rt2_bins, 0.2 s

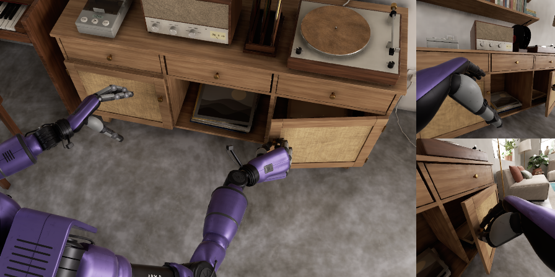R 929 -798 439, 80 4 -60, 24 -94 24, 10, tips 27 60 217, 38 103 220, 7 90 218, -22 93 213, -48 96 191. L 861 -129 545, 36 -72 -60, -85 2 -53, 168, tips 26 19 216, 37 -183 218, 7 -183 219, -22 -184 212, -49 -181 180. Camera -114 -808 2130, 51 15 -85, 24 -97 -3

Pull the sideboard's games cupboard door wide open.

0 101 117 128 128 129 143 255 128 128 128 128 128 128 128 128 128 128 128 128 128 128 128 128 128 128 128 128 128 0 128 128 128 128 128 128 128 128 128 128 128 128 128 128 128
